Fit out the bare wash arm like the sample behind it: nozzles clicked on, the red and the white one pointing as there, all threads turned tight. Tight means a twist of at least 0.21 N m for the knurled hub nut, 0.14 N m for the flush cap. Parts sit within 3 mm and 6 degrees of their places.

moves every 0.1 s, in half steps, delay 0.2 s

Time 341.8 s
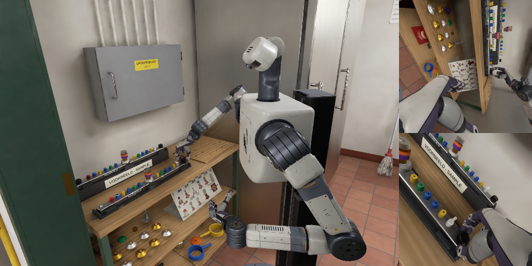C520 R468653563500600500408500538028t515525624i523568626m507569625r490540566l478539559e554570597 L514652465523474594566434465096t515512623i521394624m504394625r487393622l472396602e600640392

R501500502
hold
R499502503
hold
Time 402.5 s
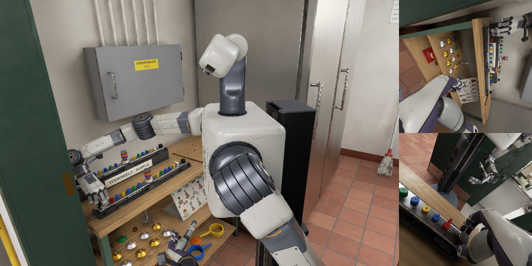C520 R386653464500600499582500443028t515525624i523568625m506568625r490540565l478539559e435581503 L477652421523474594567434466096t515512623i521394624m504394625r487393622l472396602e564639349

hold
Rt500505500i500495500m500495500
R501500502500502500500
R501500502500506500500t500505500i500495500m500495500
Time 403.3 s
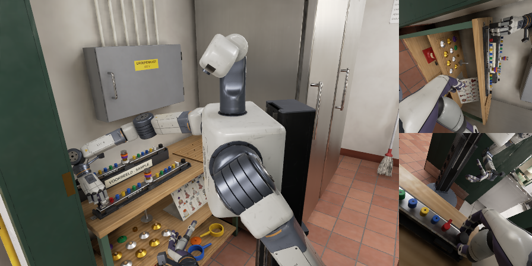C520 R386653464500600500575500434021t515528624i524565625m506565625r490540566l479539559e436581506 L477652421523474594567434466096t515512623i521394624m504394625r487393622l472396602e564639349

R501500502500610500500i499491497r500500497l501500497
R500500500498612501500t502516495i498491497r500500497l501501497
R500500500498610501500t503516495m499491497
R500498500498602501500r500501497l500500498e551464559
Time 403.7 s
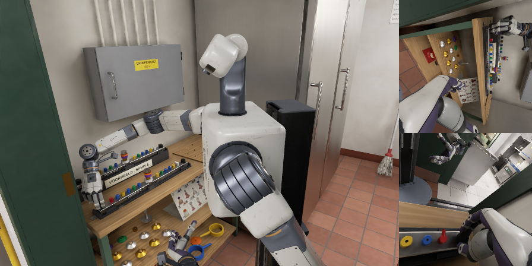C520 R386653465500600501513501401018t514530624i524564625m507564625r490540562l479539556e447580523 L477652421523474594567434466096t515512623i521394624m504394625r487393622l472396602e564639348

R500498500498580501500r500501497l500500498
R500498500501554502500e514454518
R499498498500542500500e499452503
R499498498500538500500m500493497r500501498l500501498e493446495 Le500496500
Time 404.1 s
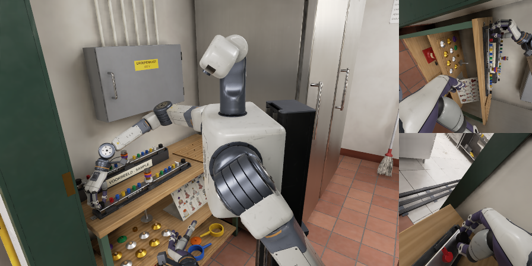C520 R386653465500600500457500410018t515530624i524564625m506563625r490541558l479540553e455573532 L477652421523474594567434466096t515512623i521394624m504394625r487393622l472396602e564639348

R499500498500536500500e485438485
R499498498500536500500e475420470
R500498500500524500500t502517495r500502499l500501499
hold
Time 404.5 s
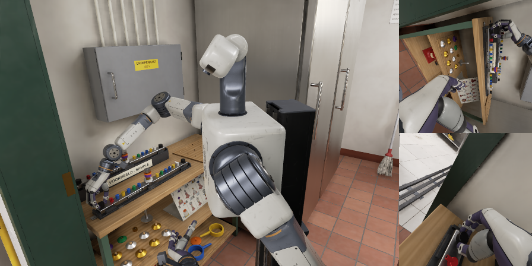C520 R386653465500600500434500424018t515529624i523563625m506563625r490541556l478541551e452560529 L477652421523474594567434466096t515512623i521394624m504394625r487393622l472396602e564639348

hold
hold
R499498498500496500500t501510498i499495499m500496499
R499498498500486500500t500501500i500499500m500499500
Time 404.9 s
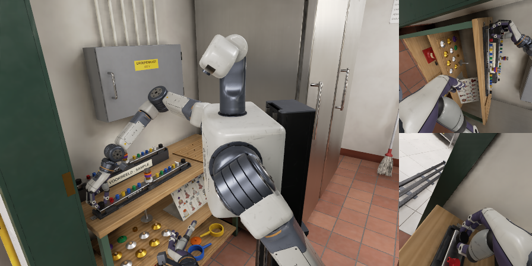C520 R386653465500600500431500427018t515530624i523564625m506563625r490543556l478542551e451557527 L477652421523475594567434466096t515512623i521394624m504394625r487393622l472396602e564639348

R499500498502468499500t500498500i500502500m500502500
R500500500502452499500t500497500i500504500m500504500e515576519 Le502500499
R500500500500442500500e513582511
R499500503498434501500i500501500m500502500e501572497
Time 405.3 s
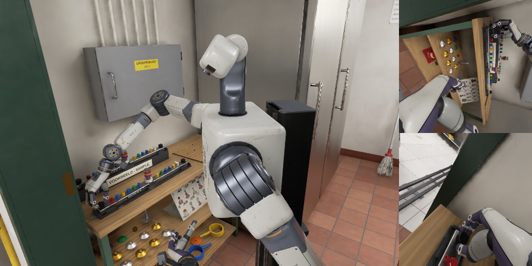C520 R386653464500600501448501415024t515526625i523565625m506565625r490543556l478542551e453566530 L477652421523475594567434466096t515512623i521394624m504394625r487393622l472396602e564639348

R498500501498414501500m500501500r500499502l500499501
R500500500500394500500i500501500m500501500r500496504l500499503
R499498498500384500500i500501500r500498506
R499500498500382500500
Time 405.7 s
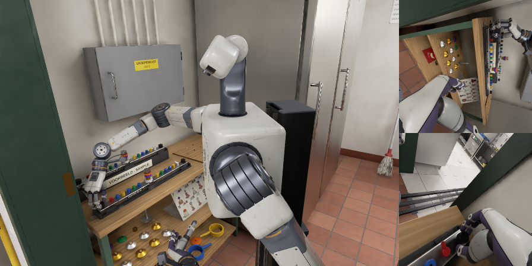C520 R386653465500600500504500400027t515525625i523567625m506567625r490541558l478541552e449578525 L477652421523474594567434466096t515512623i521394624m504394625r487393622l472396602e564639348

R499500498500380500500m501501500r500500502l501499505
R500500500502392499500r500500502
R500498500502434499500r500500502l500500503
R498498501503476501500r500500502l500500502
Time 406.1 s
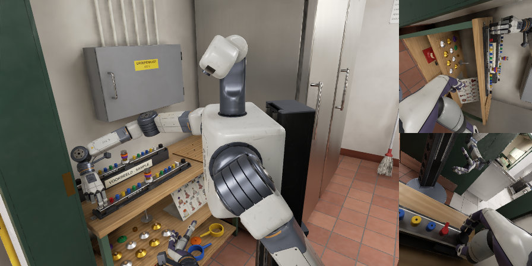C520 R386653464500600498575499434028t515525625i523568625m506568625r490540562l479539557e436581506 L477652421523474594567434466096t515512623i521394624m504394625r487393622l472396602e564639348

Rr500500502
Rr500500502
R500500500502500499500l501500501
hold
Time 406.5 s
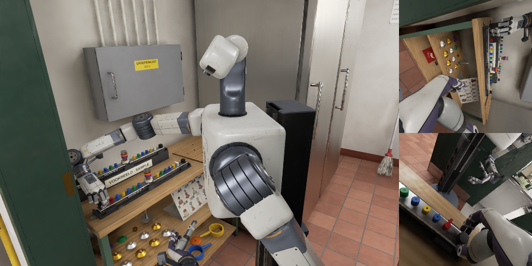C520 R386653465500600499582500443028t515525625i523568625m507568625r490540565l478539559e435581503 L477652421523475594567434466096t515512623i521394624m504394625r487393622l472396602e564639348

Rt500506500i500496500m500495500
R500500500500502500500
R500500500500506500500t500506500i500496500m500495500
R500500500500516500500t500503499i500499500m500499500
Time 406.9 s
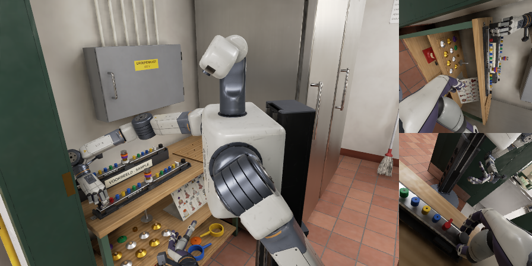C520 R386653464500600500582500442022t515528625i524565625m507565626r490540566l479540559e434581503 L477652421523474594567434466096t515512623i521394624m504394625r487393622l472396602e564639348

R500500500500530500500t501509497i500497499m500496498l500500499
R500502500501564502500t502515495i499494498m499493497r500500497l500500497
R500502500501594502500t502519494i499492497m499491496
R501500502498610501500i499493498r500500497
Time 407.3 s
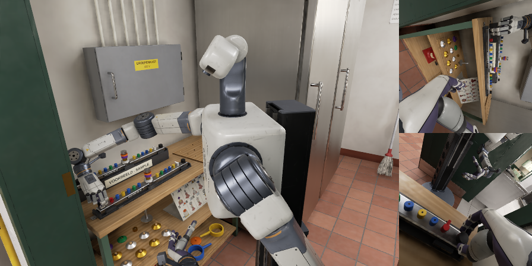C520 R386653464500600500566500424020t515529624i524564625m507564625r490540565l479540558e438581509 L477652421523474594567434466096t515512623i521394624m504394625r487393622l472396602e564639348

R502498499498610501500r500500497l500500498
R502498499498608501500l501500498
R502498499498602501500t503517495r500500497l501501498
R501498497498580501500r500500497l500501498e532462535
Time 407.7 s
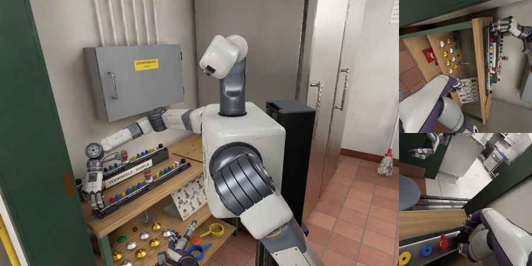C520 R386653465500600501494501400018t514530624i524564625m506564625r491540561l479540555e450579527 L477652421523475594567434466096t515512623i521394624m504394625r487393622l472396602e564639348

R499498498500554500500e513454516
R499498498500538500500r499501498l500500498e499454503
R499498498500534500500e496452497 Le501498502
R499498498500534500500i498493498r499501498l500501498e491450491
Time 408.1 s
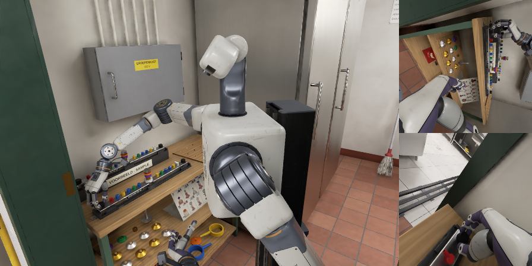C520 R386653465500600500451500413018t514530624i524564625m506563625r490540558l479541553e455570532 L477652421523474594567434466096t515512623i521394624m504394625r487393622l472396602e564639348

R500500496500534500500e477426474
R499498498500528500500e473422465
Rr500502499
hold
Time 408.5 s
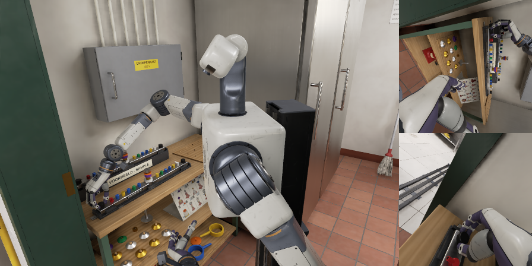C520 R386653464500600499433499426018t514530624i523563625m506563625r490541556l478542551e451557528 L477652421523475594567434466096t515512623i521394624m504394625r487393622l472396602e564639348

hold
R497498499503496501500t503514496i499495498m500494498
R499498498503486501500t501505499i500498500m500498500
R499498498500468500500t500499500i500501500m500501500r500499500
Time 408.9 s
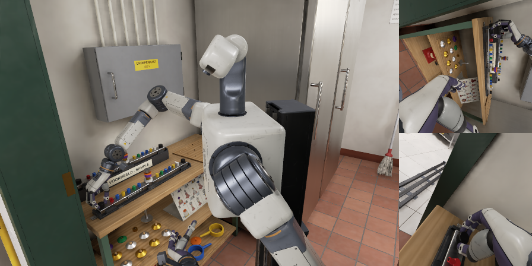C520 R386653464500600500432500427019t514530624i523564625m506563625r490543556l478542551e450556527 L477652421523475594567434466096t515512623i521394624m504394625r487393622l472396602e564639348

R498500501500452500500t499497500i500503500m500503500
R499500503500444500500i500503500
R500500500500438500500
R502500499500420500500
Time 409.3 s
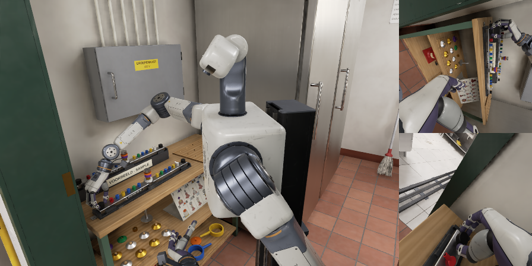C520 R386653465500600500456500410025t514526625i523566625m506566625r490542556l478542551e453567530 L477652421523475594567434466096t515512623i521394624m504394625r487393622l472396602e564639348

R500502500500400500500t500499500m500501500r500499502l500499501
R500502500500388500500t501499500r500499506l500499503
R499502498500384500500l500499503
R499500498502382499500t501500500i500501500m500501500l501499506
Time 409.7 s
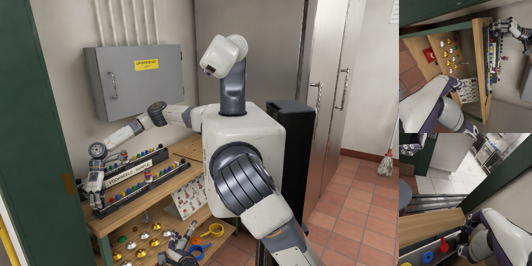C520 R386653465499600500521500402026t514526624i523567625m506567625r490541558l478541552e445576521 L477652421523475594567434466096t515512623i521394624m504394625r487393622l472396602e564639348

R500500500502386499500r500500502l501499504
R500500500502424499500r500500502l501499504
R501500502r500500502l500500502
Rr500500502l500500502
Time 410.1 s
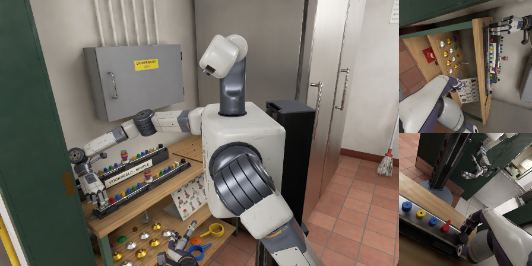C520 R386653464500600499580499440027t515525624i523568625m506568625r490541563l479539558e434579504 L477652421523474594567434466096t515512623i521394624m504394625r487393622l472396602e564639348

Rr500500502
hold
hold
hold
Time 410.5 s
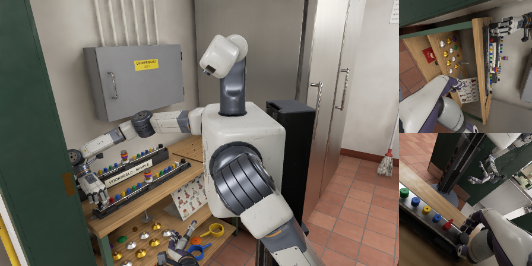C520 R386653465500600499582500442027t515526624i523568625m506568625r490541565l479539560e434579503 L477652421523474594567434466096t515512623i521394624m504394625r487393622l472396602e564639348

R500502500
Rr500499501
hold
hold
Rt500505500i500496500m500495500
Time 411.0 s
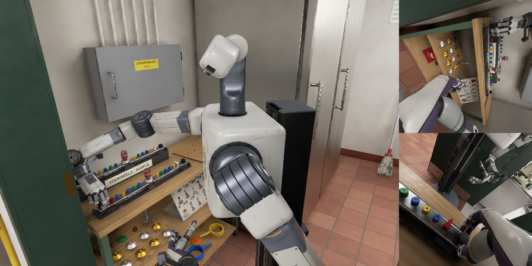C520 R386653464500600500582500442027t515526624i523568625m506568625r490540566l479539560e434579503 L477652421523474594567434466096t515512623i521394624m504394625r487393622l472396602e564639348

R500500500500504500500
R500500500500514500500t500505500i500496500m500495500
R500500500500530500500t500500499i500496500m501500500
R500502500500560500500t501507498i500498499m500497499r500500499l500500499e527488551
R500502500500592500500t502513496i499496498m500494497r500500497l500500497
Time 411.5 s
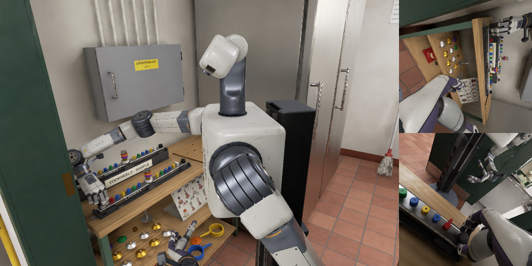C520 R386653464500600500578500437021t515528625i524565625m506564626r490540566l479539560e435579505 L477652421523474594567434466096t515512623i521394624m504394625r487393622l472396602e564639348

R499500503500608500500t503519495i499494498m499492497l501500497
R501498502498606501500i499493498r500500497
R502498499498582501500t502516495m500492497r500500497l501501498
R501498497498556501500r500500497l501500498
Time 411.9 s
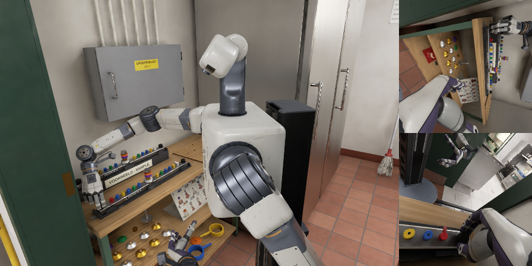C520 R386653465500600501525501403018t515530624i524564625m506564625r490540564l479539557e445575522 L477652421523475594567434466096t515512623i521394624m504394625r487393622l472396602e564639348

R501498497498538501500r500500497l500500498
R501498497498534501500t503516495r500500497l500500498
R499498498500534500500t503514496i498495498m500493497l500500498
R499498498500536500500t504515495i498494498r500501498l500501498
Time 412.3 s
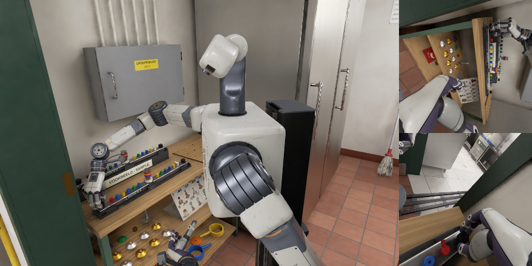C520 R386653465500600500486500401018t514530624i524563625m506564625r490540560l479540554e451573528 L477652421523474594567434466096t515512623i521394624m504394625r487393622l472396602e564639348

R500498500501540502500t503514496r500501498l500501498
R500498500501546502500t503512497i499495499m500494498
R500498500500550500500t502514497i499494499r500501499l500501499
R499500498500552500500t502514496e486430482
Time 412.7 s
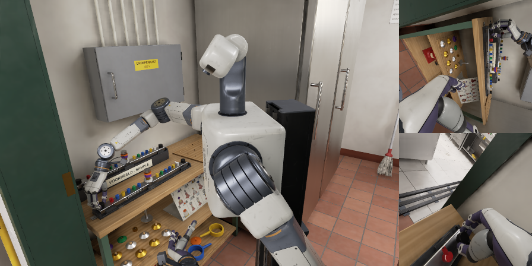C520 R386653465500600500459500409019t515530624i523564625m506564625r490540557l479541552e453568530 L477652421523474594567434466096t515512623i521394624m504394625r487393622l472396602e564639348

R499500498500544500500r499501499
R500498500500526500500t502516495m499493497r499501499
Rt502517495i499493498m499492497r499501499
Rr500502499
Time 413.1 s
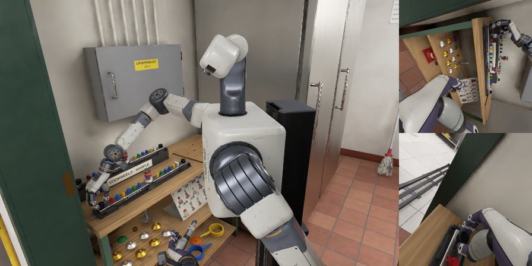C520 R386653464500600500432500426019t515530624i523564625m506564625r490541556l478542551e450556527 L477652421523474594567434466096t515512623i521394624m504394625r487393622l472396602e564639348

hold
hold
hold
hold
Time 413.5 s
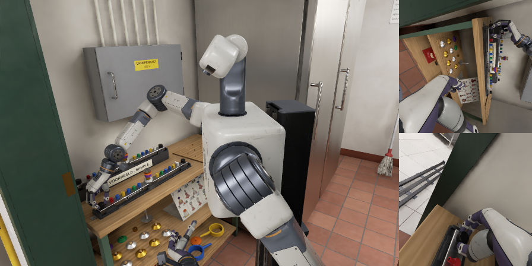C520 R386653465500600500431500427018t515530624i524564625m506563625r490543556l478542551e450555526 L477652421523474594567434466096t515512623i521394624m504394625r487393622l472396602e564639348

R499498498
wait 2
R499498498500494500500t502510497i499496498m500496498
R499498498500486500500t500502500i500499500m500499500
R499498498500470500500t500498500i500502500m500502500
R500498500500452500500t500497500i500504500m500504500
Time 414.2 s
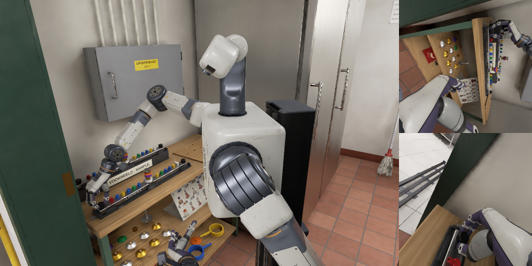C520 R386653464500600500433500426019t515529624i524564625m506563625r490543556l478542551e451558528 L477652421523474594567434466096t515512623i521394624m504394625r487393622l472396602e564639348

R501500502500444500500
R500500500500438500500i500502500
R500502500500420500500m500501500r500499502l500499501
R500502500500400500500r500498504
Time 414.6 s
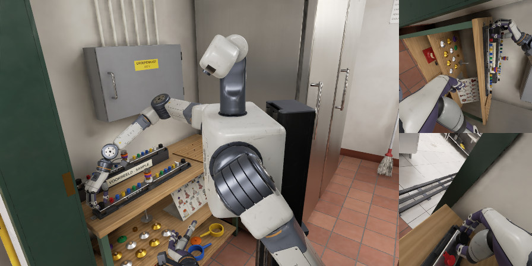C520 R386653464500600500461500408026t515526625i524567625m506567625r490543556l478542551e452570529 L477652421523475594567434466096t515512623i521394624m504394625r487393622l472396602e564639348

R499500498500386500500r500497505l501498505
R499500498500382500500m501501500r500499506l501499503
R500500500502382499500
R500500500502388499500r500501503l500500502
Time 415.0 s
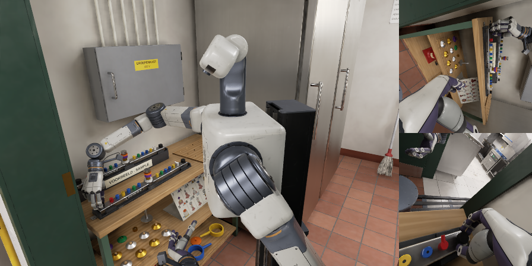C520 R386653464499600499541500409027t515526624i524568625m506568625r490540561l479540555e442577517 L477652421523475594567434466096t515512623i521394624m504394625r487393622l472396602e564639348

R500500500502424499500r500500502
Rr500500502
R500500504503492501500l500500502
Rr500499501
